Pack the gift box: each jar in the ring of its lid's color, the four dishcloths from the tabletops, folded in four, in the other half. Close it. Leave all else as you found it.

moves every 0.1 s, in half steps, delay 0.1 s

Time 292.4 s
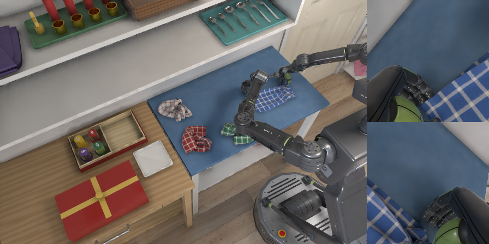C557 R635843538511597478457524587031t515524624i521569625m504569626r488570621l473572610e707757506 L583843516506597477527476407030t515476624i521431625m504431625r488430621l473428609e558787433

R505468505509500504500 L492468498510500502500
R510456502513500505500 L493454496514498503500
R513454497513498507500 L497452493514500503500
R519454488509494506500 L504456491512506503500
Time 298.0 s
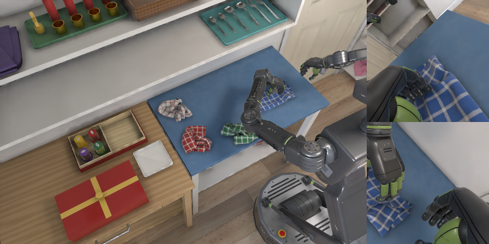C557 R655812522500600500434500576031t515524624i521569625m504569626r488570621l473572610e744743495 L615842516502600501407502464056t515489624i521418625m504418626r488417621l473415609e567792439

hold
L500500498
L500506498
L499510498
L499510498
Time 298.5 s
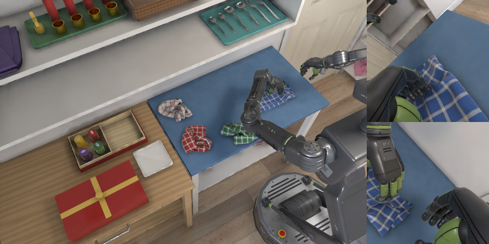C557 R655812522500600500434500576031t515524624i521569625m504569626r488570621l473572610e744743495 L615842515502600501407502464056t515489624i521418625m504418626r488417621l473415609e567792439

L501510496
L501510496
L499508498
L499498498
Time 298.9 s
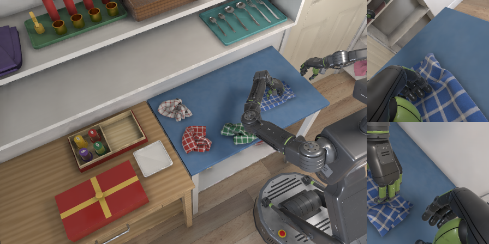C557 R655812522500600500434500576031t515524624i521569625m504569626r488570621l473572610e744743495 L615845515502600501407502464056t515489624i521418625m504418626r488417621l473415609e567794438

hold
hold
hold
hold
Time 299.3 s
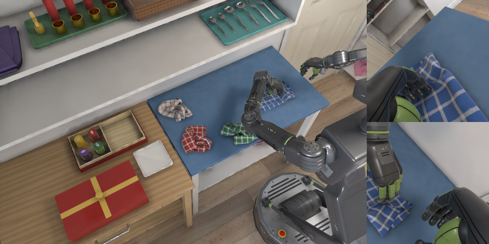C557 R655812522500600500434500576031t515524624i521569625m504569626r488570621l473572610e744743495 L615845515502600501407502464056t515489624i521418625m504418626r488417621l473415609e568794439

hold
hold
Lt499500500
L499502498
L499504498
hold
hold
L499504498
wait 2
Lt500495500i500505500m500505500r500505500l500506500
hold
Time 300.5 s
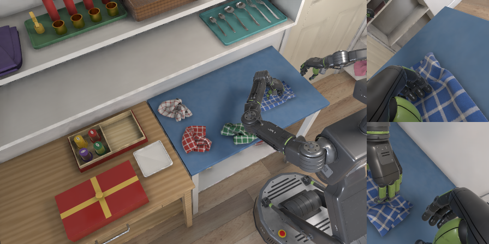C557 R655812522500600500434500576031t515524624i521569625m504569626r488570621l473572610e744743495 L615845515501600501407501464056t515489624i521418625m504417626r488417621l473415609e568794439

L499506498i500505500m500505500r500505500l500506500
Lt500495500i500505500m500505500r500505500l500506500
L500504498500500498500i500505500m500506500r500505500l500506500
Li500505500r500505500l500506500
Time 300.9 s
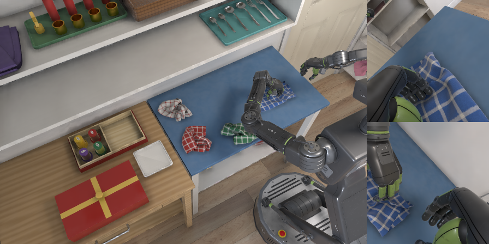C557 R655812522500600500434500576031t515524624i521569625m504569626r488570621l473572610e744743495 L614846515501600501407501464049t515488624i521424625m504423626r488423621l472422609e568794439

Lt499500500i500504500m500506500r500505500l500506500
Li500504500m500506500r500505500l500506500
Li500504500m500506500r500505500l500505500
Li500504500m500506500r500505500l500505500
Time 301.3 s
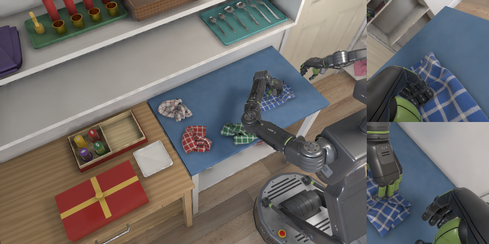C557 R655812522500600500434500576031t515524624i521569625m504569626r488570621l473572610e744743495 L615845515501600501407501464044t516488624i521429625m504430626r488430621l472430609e568794439

Li500504500m500506500r500505500l500505500
Li500504500m500506499r500505500l500505500
Li500504500m500506499r500505500l500505500
L499506496i500504500m500506500r500505500l500504500
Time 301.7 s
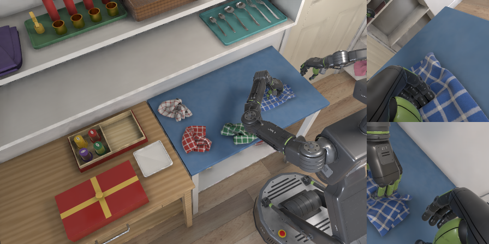C557 R655812522500600500434500576031t515524624i521569625m504569626r488570621l473572610e744743495 L615845515501600501407502464038t516489624i521434625m504436626r488436621l472437609e568794439

Li500504500m500505500r500505500l500504500
Li500504500m500505500r500505500l500505500
L499504498i500505500m500506500r500505500
Li500505500m500505500r500505500l500505500
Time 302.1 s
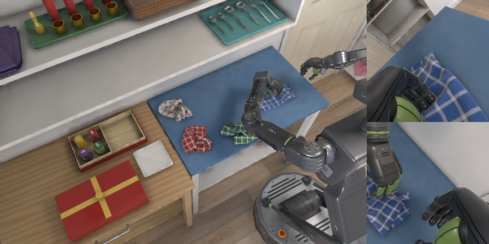C557 R655812522500600500434500576031t515524624i521569625m504569626r488570621l473572610e744743495 L615846515501600501407502464033t515489624i521439625m504443625r488442622l472442609e568794439

Lt500499500i500505500m500505500r500505500l501505500
L499506498i500505500m500506499r500505500l501505500
Li500505500m500506499r500505500l501505500
Li500505500m500501499r500505500
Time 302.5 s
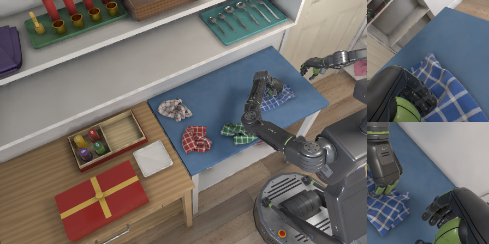C557 R655812522500600500435500576031t515524624i521569625m504569626r488570621l473572610e744743495 L615845515502600501407502464029t515489624i521445626m504447626r488448622l472448609e568794439

Li500506499l500502500
Li500506499
Lt500487500i499503499m500502500
Lt500480498i499504498m501505499
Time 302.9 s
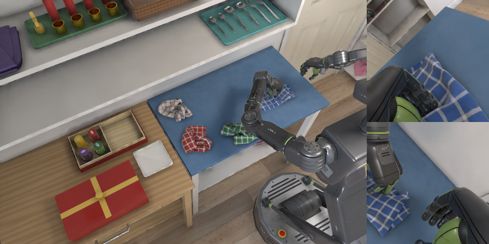C557 R655812522500600500434500576031t515524624i521569625m504569626r488570621l473572610e744743495 L615846515502600501407502464024t516489624i522451625m504448625r488453622l473451609e568794439

L499504496t501474496i499507497m501507498
Lt501474495i499508497m501507498
Li499507497m500506498
L500502498t501487497i499507497
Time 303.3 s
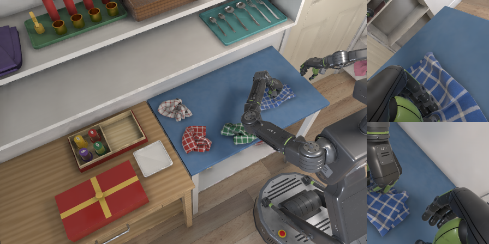C557 R654812522501600500434500576031t515524624i521569625m504569626r488570621l473572610e744743495 L615846515502600501407502464001t516470623i521455623m505454624r488453622l473451609e568794438

L499504498t501486497
hold
Lt501486496m501503499
L500506498t501486496
hold
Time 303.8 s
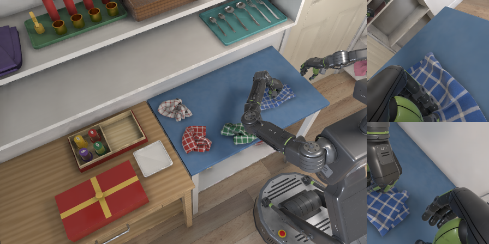C557 R655811522500600500434500576031t515524624i521569625m504569626r488570621l473572610e744743495 L615846515502600501407502464000t516469623i520455624m504455624r488453622l473451609e568794438

hold
hold
L499504496
hold
Lt501486496
hold
L500506498
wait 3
L499504496
hold
hold
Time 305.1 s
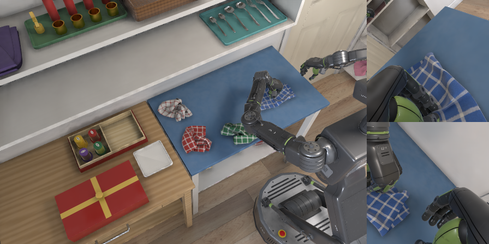C557 R655812522500600500434500576031t515524624i521569625m504569626r488570621l473572610e744743495 L615846515502600501407502464000t516469623i520455624m505455624r488453622l473451609e568794438

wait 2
Lm500502499l500499500
Lt500493498i500498500m499494500r499492501l498493501
L500502498t500504500i501483502m499481502r499480502l497482502
L500500498t499511501i501474502m499470503r500476501l499478501
Lt499514502i500475501m500475501r500478500
L501498496t499513501i500477499m501481499r501489498l502491499
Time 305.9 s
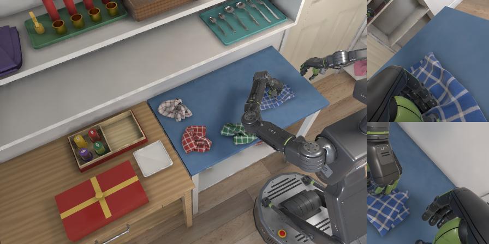C557 R655812522500600500434500576031t515524624i521569625m504569626r488570621l473572610e744743495 L615846515502600501407502464014t516471623i521443625m504441625r487436623l470436611e568794438

Lt500509500i500484498m501488498l502493499
Lt500507500i500495500m500496500
Lt500505500i500503501m500502501
Lt501493500i500502501m499500501
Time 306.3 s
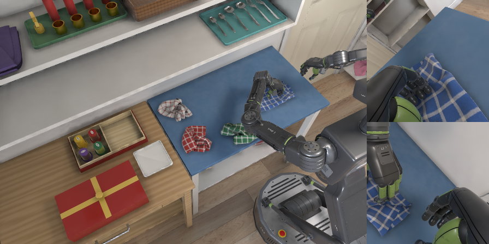C557 R655812522500600500435500576031t515524624i521569625m504569626r488570621l473572610e744743495 L615846515502600501407502464046t515482624i521420624m505421624r488425621l472425610e568794438

Lt501485499i500504500m500501500
Lt502479496i500505499m500502499
Lt501481496i500506499
R493502503500502500500t500496500i500505500m500505500r500505500l500505500 L500492498t501491498m500504499r500503500l500503500
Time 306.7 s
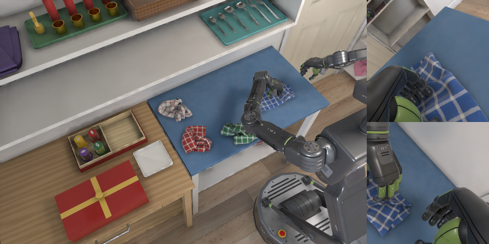C557 R655812522500600500434500576031t515524624i521569625m504569626r488570621l473572610e744743495 L615846515502600501407502464032t515471623i521425625m504423625r488425621l473423610e567794438

R483508510500506500500 L499478498t500501501i500501500m500502500
R471514518498510500500t500496500 L493466496t499505502r500504500l500504500
R464518522499514498500 L489460495t499518503i500497501m500500501r500498500l500498500
R464518524499514498500 L484462496500496500500
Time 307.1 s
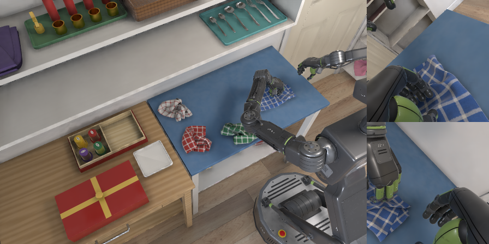C557 R651814525501600499438501578039t515520624i521574625m504574626r488575621l472577610e740743497 L614842515502600501407502464022t516464622i521428624m504426624r488428621l473426610e566793438

R476510513500508500500 L488476497500494500500
hold
hold
hold
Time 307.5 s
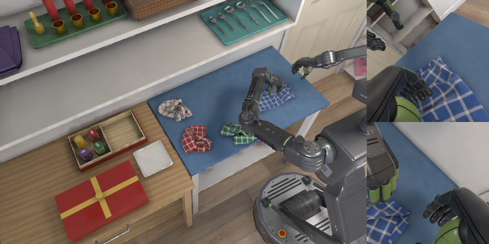C557 R646816528501600498443502582040t515520624i521574625m504574626r488575621l472577610e733743500 L612837515502600501408502461039t515480624i521426625m504426625r488425621l473424610e564790437

R500498498
R499498498 L499498498t500499500i500501500m500501500r500501500
R503494497 L494496490t500496500l500501500
R509488496500498500500 L486494480t500492499i500504500m500502500
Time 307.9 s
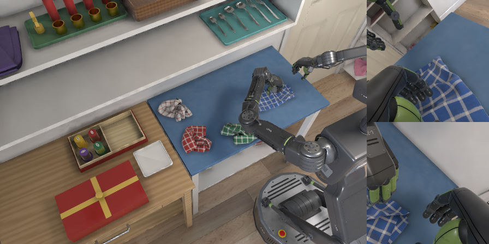C557 R647816528501600499443502582040t515520624i521574625m504574626r488575621l472577610e733743500 L612837515502600501408502461039t515480624i521426625m504426625r488426621l473424610e564791437

R515482495502496500500 L476494470500502500500t500501500i500501500m500501500
R519480496502496500500 L470494462500502498500i500499500m499500500
R522478495502496500500 L468494460500502498500i500498500m500499500
R520478494500496500500 L468494460
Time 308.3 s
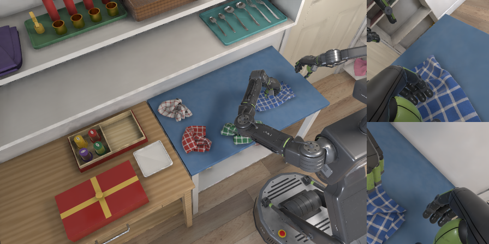C557 R650813528501600500441501581040t515519624i521574625m504574626r488575621l472577610e737743498 L608836510502600501407502462035t515478624i521428625m504427625r488426621l473424610e559791432

R522476495500496500500 L468496460500502500500
R522474495502494500500 L468498460
R522474493502494500500 L470502460500502498500
R525474491500496500500 L470508462
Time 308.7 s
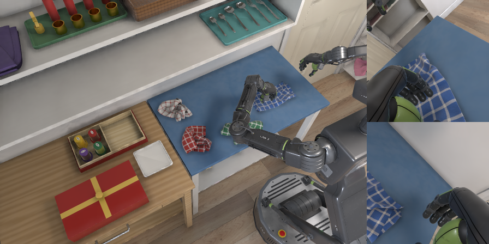C557 R655808527500600501438500578040t515519624i521574625m504574626r488575621l472577610e743742495 L600836500502600501407503463038t515480624i521427625m504426625r488426621l473424610e552792424

R525472491500496500500 L469512464
R521474490500494500500 L473512467e480498471
R516478491 L478512472
R514484493500498500500 L484508480
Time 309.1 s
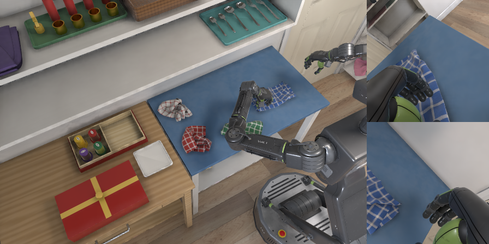C557 R659803526500600501435500576040t515519624i521574625m504574626r488575621l472577610e749742492 L595838494503600502407504464038t515480624i521427625m504426625r488426621l473424610e547793417

R509490496500498500500 L491504488
hold
hold
L500500498
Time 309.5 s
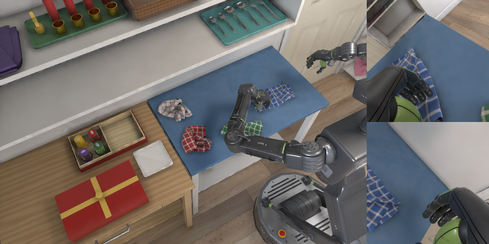C557 R661801525500600500434500575040t515519624i521574625m504574626r488575621l472577610e752743490 L593840491503600501407504464038t515480624i521427625m504426625r488426621l473424610e546793414

L500504500500504500500
L500510502500506500500
L499510504500506500500
L499508504500506500500
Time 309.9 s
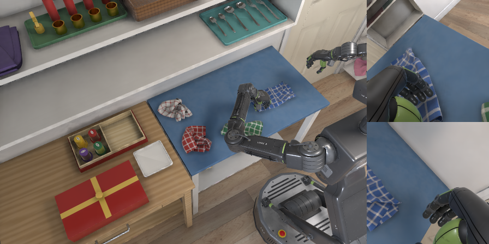C557 R661801525500600500434500575040t515519624i521574625m504574626r488575621l472577610e752742490 L592841492503600501406503466038t515480624i521427625m504426625r488426621l473424610e547794415

L500504502
hold
hold
L500500498
L500504498
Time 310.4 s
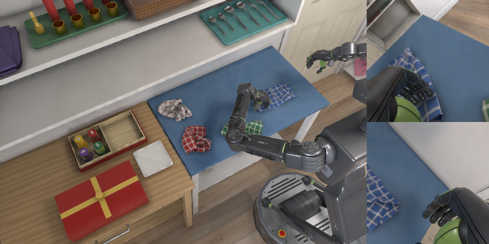C557 R661802525500600500434500575040t515519624i521574625m504574626r488575621l472577610e752742490 L592842492503600501405503468038t515480624i521427625m504426625r488426621l473424610e547794416

L500508498
L500510498
L500510498
L500508498
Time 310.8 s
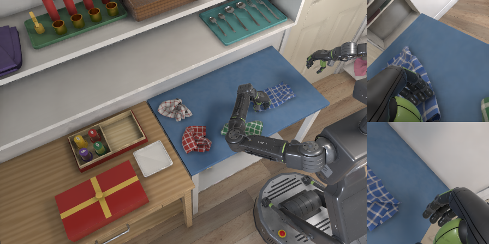C557 R661802525500600500434500575040t515519624i521574625m504574626r488575621l472577610e752742490 L592845492503600501405503468038t515480624i521427625m504426625r488426621l473424610e548795416

L500508498
L500510498
L500498498
hold
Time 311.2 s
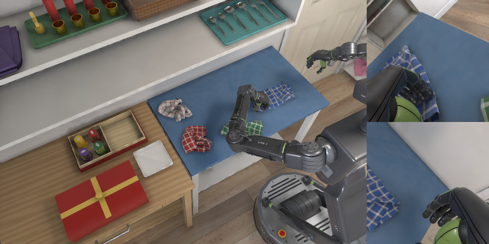C557 R661801525500600500434500575040t515519624i521574625m504574626r488575621l472577610e752742490 L593846492503600501405503468039t515480624i521427625m504427625r488426621l473424610e548796416

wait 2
Lt500499500
hold
L499498498t500495500i500504500m500505500r500505500l500503500
hold
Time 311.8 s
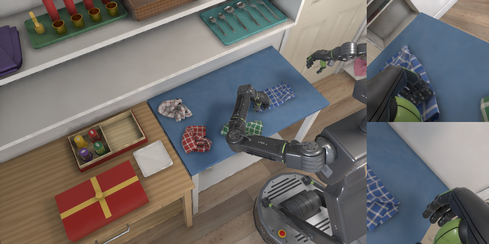C557 R661802525500600500434500575040t515519624i521574625m504574626r488575621l472577610e752742490 L593846493503600501405503468039t515480624i521427625m504427625r488426621l473424610e548796416

Li500505500m500505500l500504500
Lt500496500i500505500m500505500r500505500l500504500
Lm500505500l500504500
Lt500497500i500505500m500505500r500505500l500505500
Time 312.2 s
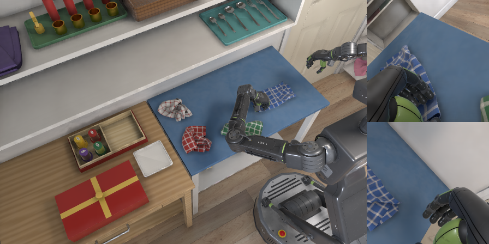C557 R661802525500600500434500575040t515519624i521574625m504574626r488575621l472577610e752742490 L592846492503600501405503468030t515476624i521431625m504432625r488431621l472428610e548796416

Lt500496500i500505500m500505500r500505500l500505500
Li500505500m500505500r500505500l500506500
L500500498t500496500i500505500m500505500r500505500l500506500
Lt500496500i500505500m500505500r500505500l500506500
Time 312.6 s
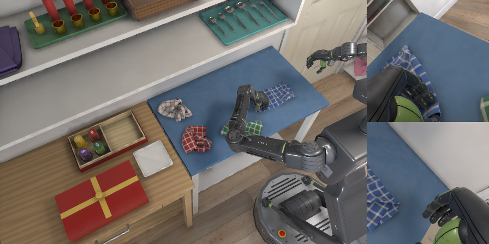C557 R661802525500600500434500575040t515519624i521574625m504574626r488575621l472577610e752742490 L592846492503600501405503468019t515472624i521438625m504438625r488438621l472435610e548796416

L500502498t500496500i500505500m500505500r500505500l500506500
Lt500495500i500505500m500505500r500505500l500506500
Lt500494500i500505500m500505500r500505500l500506500
L500502498t500493500i500506500m500506500r500505500l500506499
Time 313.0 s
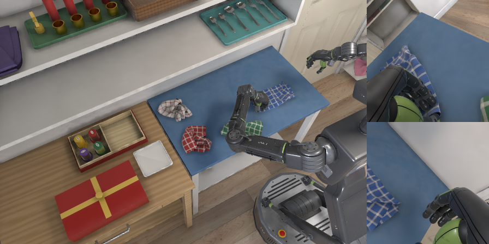C557 R661801525500600500434500575040t515519624i521574625m504574626r488575621l472577610e752742490 L592845492503600501405503468012t515470625i521443626m504443626r488444622l472442610e548796416

Lt499492499i500506499m500506499r500505500l501506499
Lt500492499i500506499m500506499r500505500l501505500
L499500498t500492499i500505498m500506499r500505500
Lt500493499i500503499
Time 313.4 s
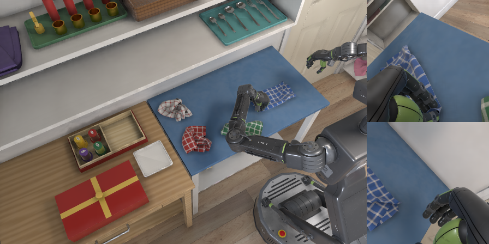C557 R661802525500600500434500575040t515519624i521574625m504574626r488575621l472577610e752742490 L593845493503600501405503468001t515466625i521450625m504449626r488450622l472449609e548796416

L500502498t500491498m500503499
Lt501486495i499506498m500504497
Lt501481493i499509497m501505497
L499500498
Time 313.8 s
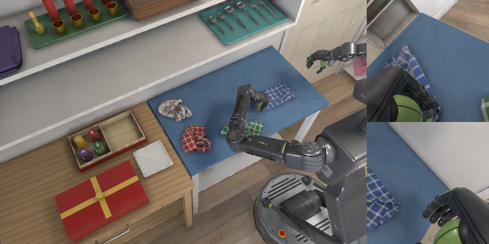C557 R661802525500600500434500575040t515519624i521574625m504574626r488575621l472577610e752742490 L593845493503600501405504468000t515463625i521450625m504450626r488453622l473451610e548796416

hold
Lm500505498
L501502496
hold
hold
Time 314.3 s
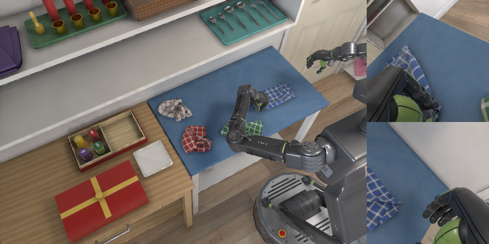C557 R661802525500600500434500575040t515519624i521574625m504574626r488575621l472577610e752742490 L593845493503600501405504468000t515462625i522451625m504451625r488453622l473451610e548796416

L499500498
hold
hold
hold
L499502498
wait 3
L499500498
hold
hold
L499496498
L499492498
L500492498
hold
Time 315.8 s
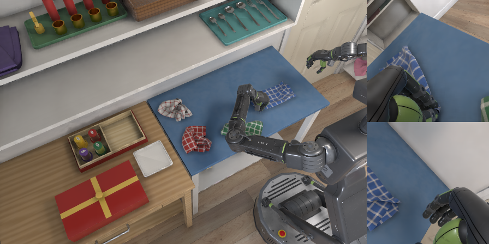C557 R661802525500600500434500575040t515519624i521574625m504574626r488575621l472577610e752742490 L592845492503600501405503468000t515462625i522451625m504451626r488453622l473451610e548796416

hold
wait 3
L498498500
L496498501 B498499500
L495498503 B496499500
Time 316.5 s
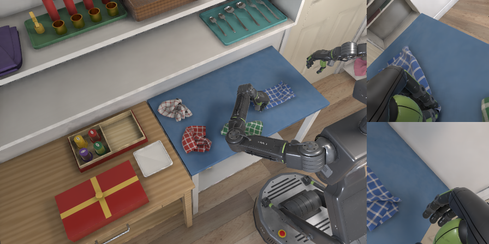C557 R661802525500600500434500575040t515519624i521574625m504574626r488575621l472577610e752742490 L592844493503600501405503468000t515462625i522451625m504451626r488453622l473451610e548795416

L495498505 B495499500
L492496508 B493498500
L487498511 B491497500
L485498513 B490497500
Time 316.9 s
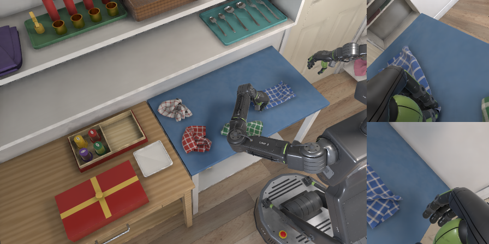C557 R663801523500600500434500575040t515519624i521574625m504574626r488575621l472577610e753742489 L592844493503600501405504468000t515462625i522451625m504451626r488453622l473451610e550795415

L484498515 B489496500
L481498518 B487496500
L481498520 B486496500
L479498520 B485496500
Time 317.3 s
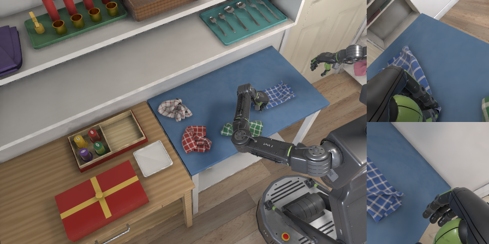C557 R666802520500600500434500575040t515519624i521574625m504574626r488575621l472577610e757742485 L592845493504600501405504468000t515462625i522451625m504451626r488453622l473451610e555795414

L479498520 B485495500
L479498522 B485495500
L478498524 B485495500
L478498524500500500500 B484495500
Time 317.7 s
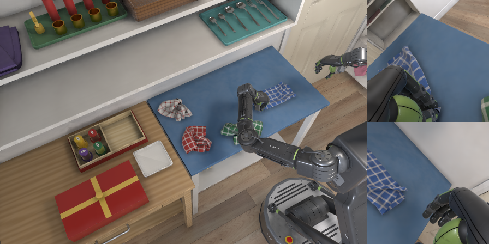C557 R671801515500600500434500575040t515519624i521574625m504574626r488575621l472577610e761742480 L592844493504600501405504468000t515462625i522451625m504451626r488453622l473451610e562794414

L479498522 B484496500
L479498520 B485496500
L479498518 B486496500
L481498518 B487496500
